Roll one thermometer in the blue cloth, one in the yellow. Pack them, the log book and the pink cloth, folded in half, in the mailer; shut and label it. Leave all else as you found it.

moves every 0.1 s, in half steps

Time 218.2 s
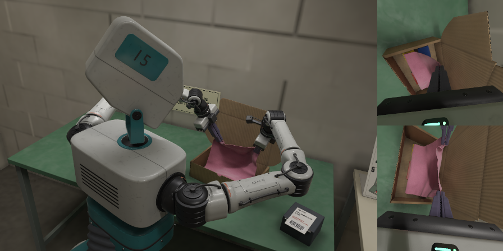C529 R583685538499585552551456574002e582638428 L545690564549586517552456573002e437622551

R509516512 L509516512
R508512510 L507512508
R505508509 L505510509
R504506505 L504506505
R501504504 L501504504
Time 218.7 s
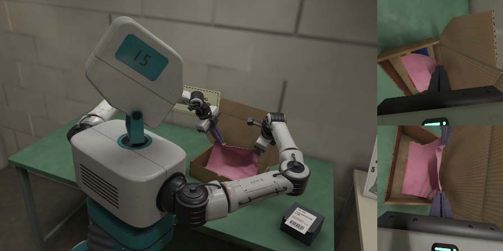C529 R584689541499585552551456573002e581640431 L547693566549585517552456573002e439625551

R501502502 L501502502
hold
hold
R499504498 L500502500
R499506498 L499506498
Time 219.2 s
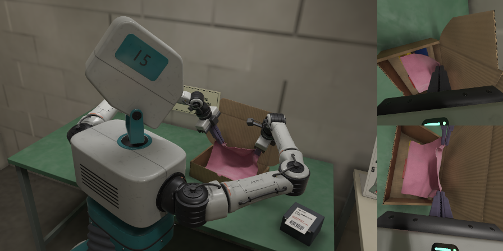C529 R584689541499585552551456573002e581640431 L547693567549585517552456573002e439625551

R499512496 L499510496
R496516495 L497514497
R495520493 L497520497e497496499
R495524493502500499500 L496524495e498502501
R495526493 L495522491501500497500e497504503
